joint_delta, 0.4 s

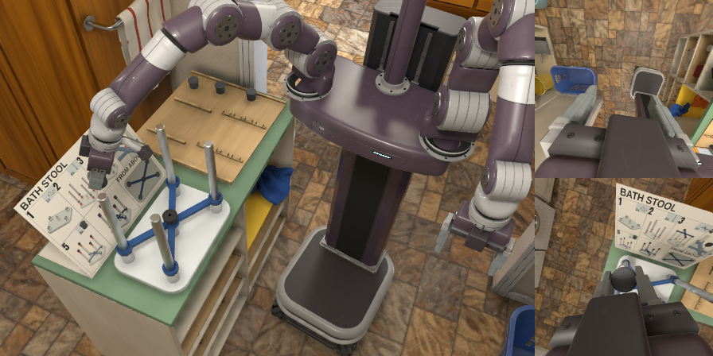R joints 24 43 11 69 -17 39 41, 571 -461 1189, 22 -30 -93, -81 -59 0, 40. L joints 25 -5 31 110 -3 40 -22, 344 325 1222, 4 5 -100, 1 -100 -5, 94. Torso joints 907. Base. Camera 961 235 2051, -54 -33 -78, -53 85 1

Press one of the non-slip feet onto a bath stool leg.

R498516496484506495484490 L500500500500500501501500 B500500500
